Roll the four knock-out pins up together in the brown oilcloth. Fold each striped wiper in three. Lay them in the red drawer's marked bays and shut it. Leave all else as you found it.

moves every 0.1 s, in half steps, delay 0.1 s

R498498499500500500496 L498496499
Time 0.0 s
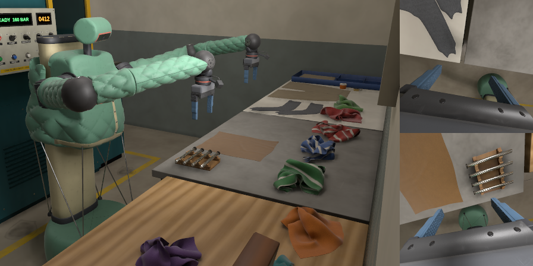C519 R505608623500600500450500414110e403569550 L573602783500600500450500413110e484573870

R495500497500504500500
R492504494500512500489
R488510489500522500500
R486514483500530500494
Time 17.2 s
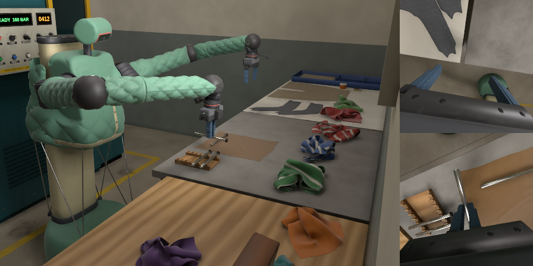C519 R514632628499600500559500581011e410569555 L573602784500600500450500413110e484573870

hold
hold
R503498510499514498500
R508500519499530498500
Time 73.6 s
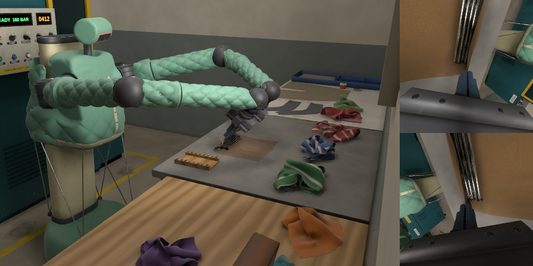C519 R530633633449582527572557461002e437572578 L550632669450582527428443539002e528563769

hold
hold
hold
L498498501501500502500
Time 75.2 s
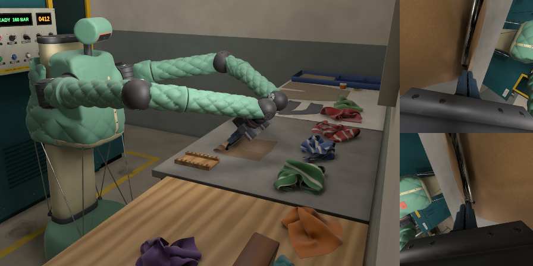C519 R534639631440574532565568465002e444577586 L554639667441574532435432535002e529571760

R501512496 L503510497501500504500
R501512496501500504500 L501512498503500503500
R503512497501500504500 L499514498503500503500
R501512498 L501514498
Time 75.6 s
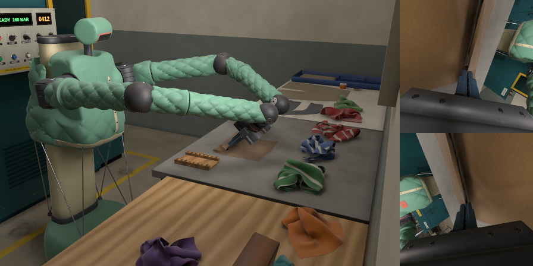C519 R535642630438572533563570466002e446580587 L555642666439572533437430534002e529573757

R499508498501500502500 L502510499501500502500
R499504496 L498504499501500502500
hold
hold
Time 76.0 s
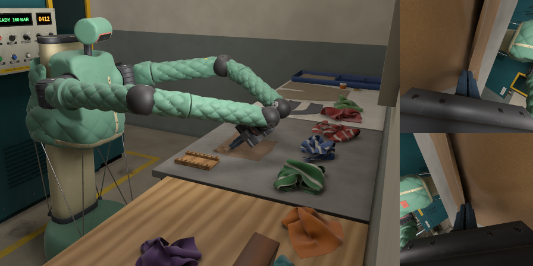C519 R536644629438571533562571466002e446582588 L555644666438571533438429534002e530575757

L498496501
hold
hold
hold
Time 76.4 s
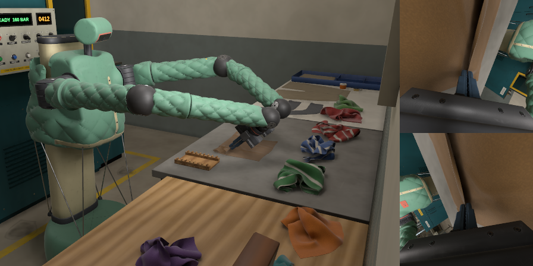C519 R536644629438571533562571466002e446582588 L555644666438571533438429534002e530575757

L498496501
hold
hold
hold
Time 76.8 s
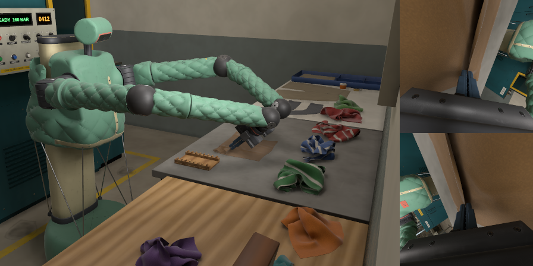C519 R536644629438571533562571466002e446582588 L555644666438571533438429534002e530575757

R498494499500500500512 L498492501500500500512
R498492499 L498490501
R498492499
hold
L498496499
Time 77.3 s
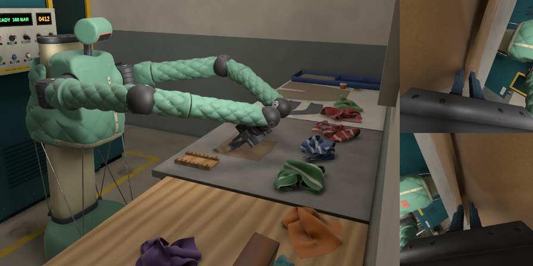C519 R536643629438571533562571466014e446581588 L555643666437571533438429534014e530574757

hold
hold
hold
R508492493499500496500 L508492493499500496500
R517488488498500492507 L519488488498500492507
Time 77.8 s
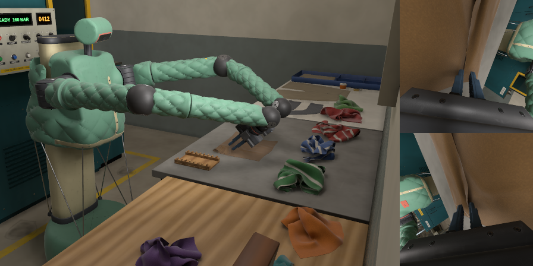C519 R536643629438571533562571466014e447581589 L555643666438571533438429534014e530574756

R519480492493500485500 L516480485493500483500e497492476
R510476499487500477510 L504474486487500477512e496476499
R501470504484500469500 L495468491484500469500
R495472506484500467506 L490474495484500467507
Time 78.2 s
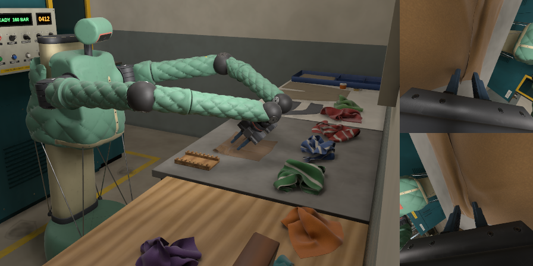C519 R540640628447580528570560462028e444574586 L559640663447580528430440538028e529567760

R492474509484500467500 L486476496482500468500
R493478511484500467508 L484478496482500468507e495474537
R490480514484500467500 L483480499482500468500e493472538
R486482515483500465510 L479482500484498467510
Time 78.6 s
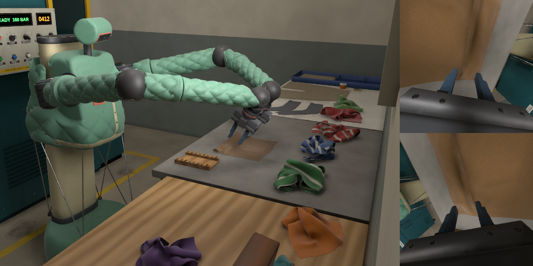C519 R539635630467593518582538456042e436563580 L556635662467593518419463544042e527560771

R481486514483500465500 L476486503483498465500
R479492515484500467510 L474492504484498467510
R478500515482498468500 L473498506482498468500
R476504516482498468510 L471504509482500468511e493488538
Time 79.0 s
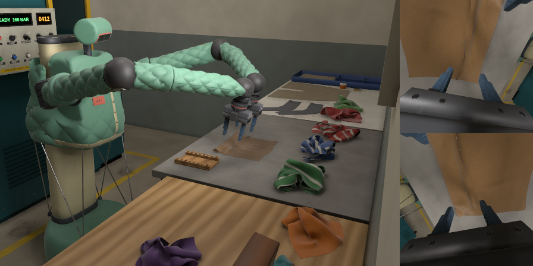C519 R536634633487599507587515454062e430556576 L552633663487599507413486546062e525555780

R474504516484498467500 L468504512483500465500
R474502516486500467504 L467502508484498467504
R479502513488500474500 L475502506486498475500
R486500509493498483500e497488503 L485500505491500484500
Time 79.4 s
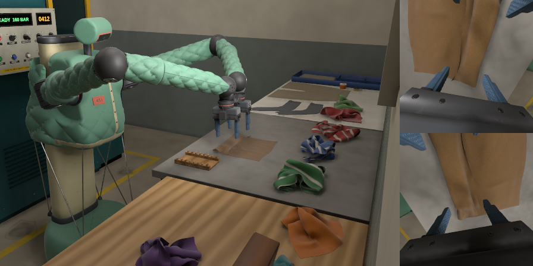C519 R531635637513599493588485454076e421546573 L546635665513599493412515545077e522551792

R493500504498498492500 L492500502
R496498501499500496500 L496500499499500498500
hold
hold
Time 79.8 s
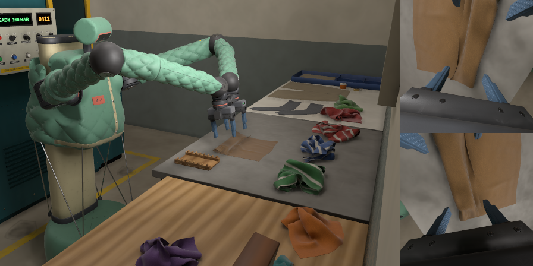C519 R530635638518598491587480455076e420544573 L545635665518598490413521545077e522551793

R496506499505500511493
R498514499511498522485
R499520498513498527500
R500516500511498524500
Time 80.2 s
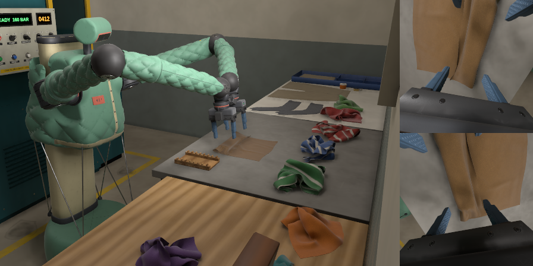C519 R530638637509600496589490455061e424549573 L545635665518598491413521545077e522551793

R496510501509500514500
R496502501504500505500
hold
hold
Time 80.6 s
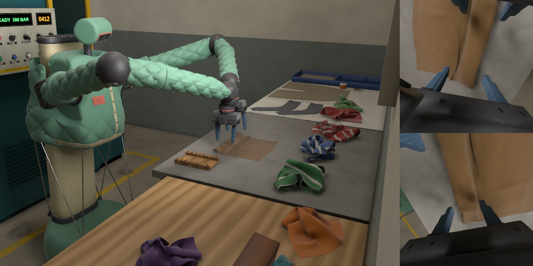C519 R530640637500600500589500455061e425552573 L545635665518598491413520545077e522551793

hold
hold
L498496499
L496496499500500500495
R498498499 L496502499502500506500
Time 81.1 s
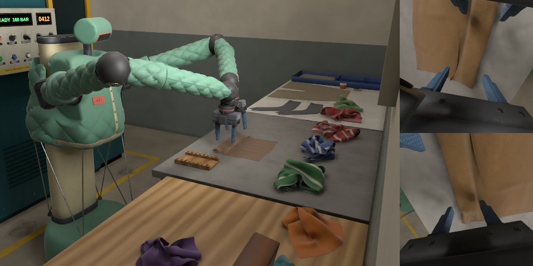C519 R530640638500600500589500455061e425552573 L544635665518598491413520545077e522551793

R498500499 L496510501506500513487
R498504499 L498520501510500520500e512520465
R498506499 L496524501513498523500
R498508499 L496522499510498520500
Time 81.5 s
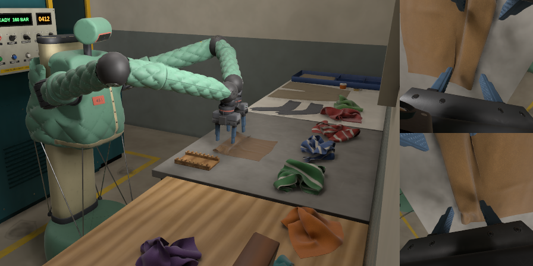C519 R530641637500600500589500455061e425553573 L544639666506600497411506545064e523553789

R498508501 L496518499506500513500
R496508501 L498516501
R496510501 L498514501501500502497
R498512499 L498512501
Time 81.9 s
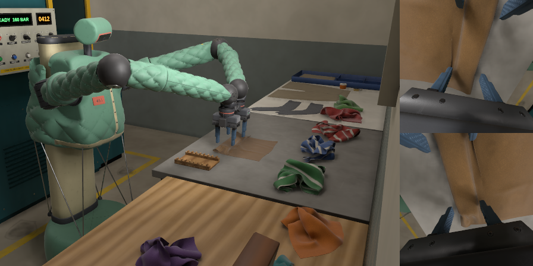C519 R530644638500600500589500455061e426554573 L544644666499600500411500545064e525556787

R498512499 L498512499
R498510499 L498508499
L498504499
R498502501
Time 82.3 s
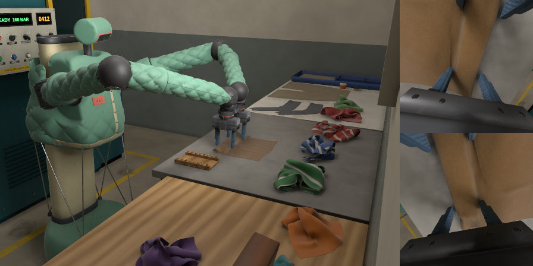C519 R530646637500600500589500455061e426555573 L544646666499600500411499545061e525558787

L498498501
R498498499
hold
R498496499500500500497 L498496499501500498497
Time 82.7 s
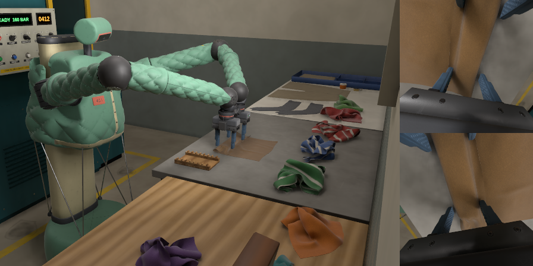C519 R530647637500600500589500455061e426555573 L544646666499600500411500545061e525558787

hold
L496496499500500500500
hold
R498498501500500500496 L498498501500500500496
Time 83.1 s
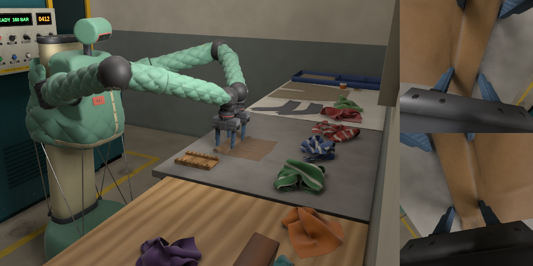C519 R530646637500600500589500455058e427555573 L544646666500600500411500545058e525558787

hold
R496496499500500500495 L498496499500500500495
hold
R498496499
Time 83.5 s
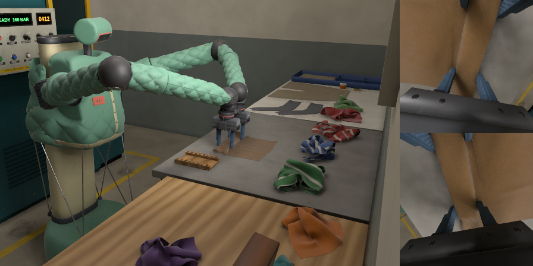C519 R530646637499600500589501455049e426555573 L544646666500600500411500545049e525558787

hold
R498496501500500500496 L498496501500500500496
hold
hold
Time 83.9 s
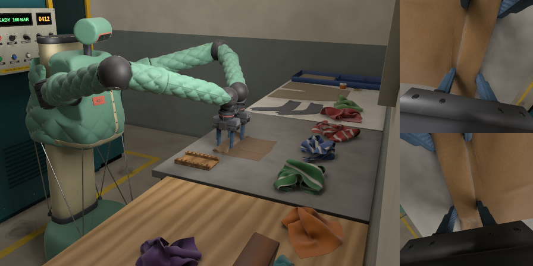C519 R530646638499600500589501455048e427555573 L544646666500600500411500545048e525558787

R498498499
hold
hold
R498498499499500498492 L498496499500500500492
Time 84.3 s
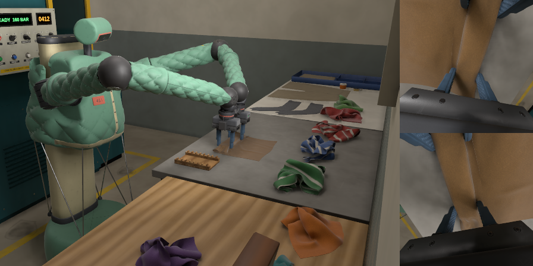C519 R530646638499600500589501455048e427555573 L544646666500600500411500545049e525558787

hold
hold
R498498499500500500504 L496496501500500500504
Le504502484
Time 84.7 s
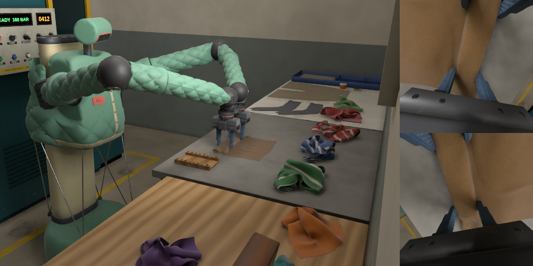C519 R530647637500600500590500455041e426555573 L544646666500600500411500545041e525558787

R498496501500500500497 L498496499502500499497
hold
hold
hold
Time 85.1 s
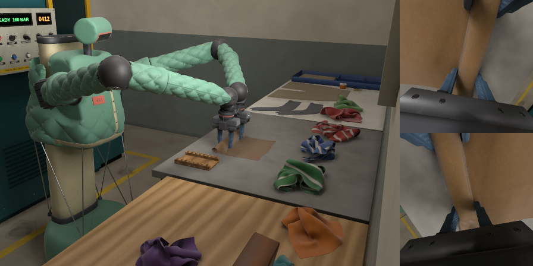C519 R530646637500600500590500455038e427555573 L544646665500600500411500545042e525556786

hold
hold
hold
hold
R498496499500500500495 L498496499500500500495
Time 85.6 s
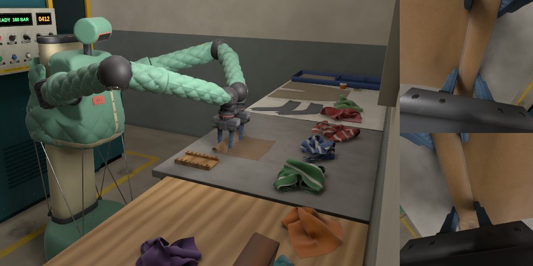C519 R530646637500600500590500455038e427555573 L544646666500600500411500545038e525557786

hold
hold
R498498501
R498496501499500498492 L496500501500500500494
